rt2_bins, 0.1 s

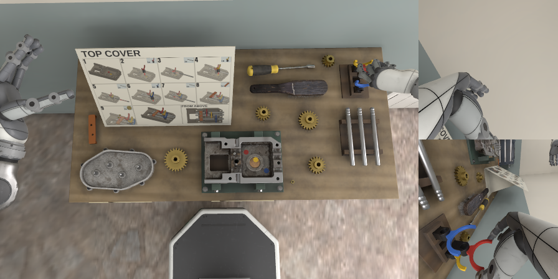R 701 -434 135, 76 0 -64, 0 100 0, 41, tips 12 10 134, 16 88 135, 7 48 68, -11 46 61. L 549 347 510, 60 -80 9, -80 -60 3, 104, tips 9 10 133, 25 -112 135, 7 -113 135, -11 -113 131. Base. Camera 318 53 1051, 18 1 -98, -1 -100 -1

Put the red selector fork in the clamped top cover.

0 124 134 144 128 128 135 191 128 128 129 128 128 128 128 128 128 128 128 128 128 128 128 128 128 128 0 128 128 128 128 128 128 128 128 128 128 128 128 128 128 128
